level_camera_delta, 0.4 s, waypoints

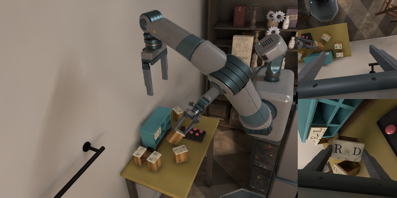R 105 1070 1227, -68 69 -26, 67 72 17, 87. L -12 456 829, 0 100 0, -48 0 -88, 128. Base. Camera 1199, -6 53 84, 99 11 0

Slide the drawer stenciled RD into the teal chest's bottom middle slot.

R504512500542491554490 L500500500500500500500 B500500500
